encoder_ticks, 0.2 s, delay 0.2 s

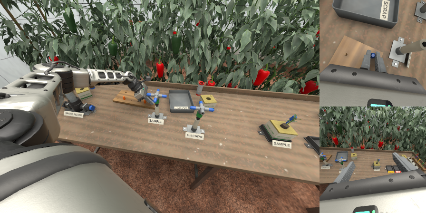R joints 37 75 43 143 -83 94 19, 296 -289 491, 93 24 -29, 33 -88 35, 110. L joints 73 64 -97 71 -51 49 -74, 517 361 38, 31 -52 -80, -86 -50 0, 13. Torso joints 463. Base. Head 32 44. Camera 110 44 490, 61 39 -69, 54 -84 0
2464,2898,2541,3671,1109,3119,2259,110,2873,2782,950,2859,1468,2605,1203,13,463,0,0,2048,2416,2546

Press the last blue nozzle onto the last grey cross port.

2464,2898,2541,3671,1109,3119,2259,110,3006,2778,927,2931,1328,2652,1302,0,462,0,0,2048,2416,2546
